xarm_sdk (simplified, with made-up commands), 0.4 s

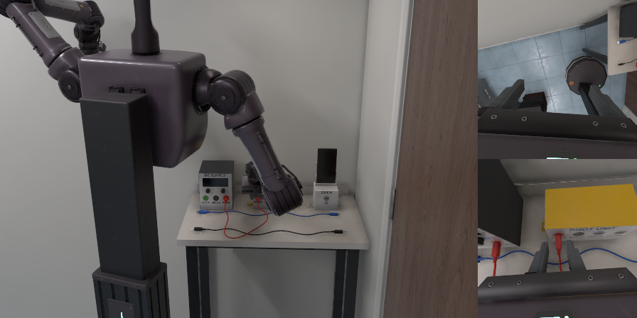R 527 -136 72, 60 21 -77, 34 -94 0, 29. L 375 415 452, 0 0 -100, 0 -100 0, 110. Base. Camera -1118 -699 874, 87 34 -35, 35 -94 -1
right.set_servo_cartesian([526.9, -135.6, 71.8, -180.0, -39.8, 19.6])
right.set_gripper_position(223)
left.set_servo_cartesian([374.9, 414.8, 451.7, 179.8, 0.1, 0.0])
left.set_gripper_position(850)
base.move(0.0, 0.0, 0.0)

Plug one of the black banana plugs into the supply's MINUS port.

right.set_servo_cartesian([488.1, -123.3, 101.3, -180.2, -39.8, 34.3])
right.set_gripper_position(200)
left.set_servo_cartesian([373.7, 414.3, 452.2, 179.9, 0.1, 0.0])
base.move(0.1, 0.1, 0.0)
